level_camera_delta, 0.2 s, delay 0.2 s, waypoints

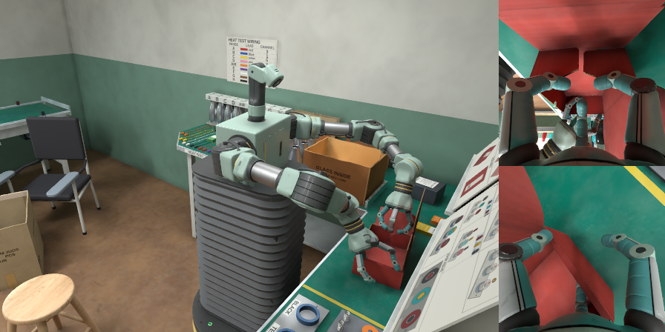R 420 754 848, 45 76 -46, -80 58 17, 83, tips 0 -57 145, 36 21 146, -45 24 147. L 529 732 1041, -24 90 -37, 97 22 -11, 38, tips 0 28 133, 23 -13 133, -23 -13 132. Base. Camera 801, 1 41 91, 100 -1 0

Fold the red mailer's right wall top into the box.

R501496493499482504487t500512501i502501500m502501500 L500511501501499500511t500504503i510498504m499499500 B500500500
